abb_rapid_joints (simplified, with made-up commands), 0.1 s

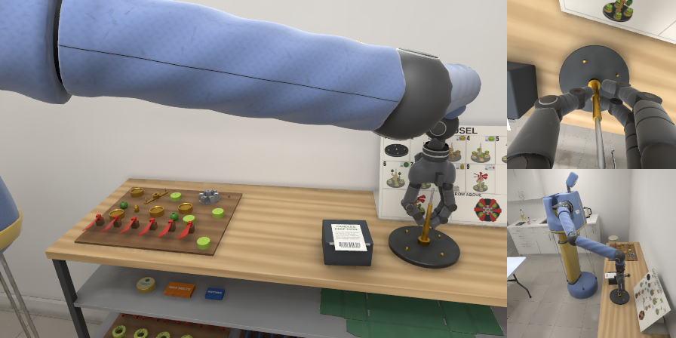R joints 67 51 -70 47 -82 -12 147, 849 -710 92, 0 0 -100, 43 -90 0, 9, tips 0 -8 175, 15 27 178, -15 20 176. Torso joints 903. Base. Camera -92 -703 638, 80 43 -41, 45 -89 -5
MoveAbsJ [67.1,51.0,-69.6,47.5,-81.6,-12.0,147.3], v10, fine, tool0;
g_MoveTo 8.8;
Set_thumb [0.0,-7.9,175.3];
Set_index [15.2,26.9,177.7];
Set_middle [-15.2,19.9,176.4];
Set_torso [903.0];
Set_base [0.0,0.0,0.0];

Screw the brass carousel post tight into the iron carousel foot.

MoveAbsJ [66.6,50.5,-68.0,46.5,-82.0,-13.5,157.0], v80, fine, tool0;
g_MoveTo 0.0;
Set_thumb [0.0,11.3,164.6];
Set_index [15.2,27.3,177.8];
Set_middle [-15.2,-2.6,167.2];
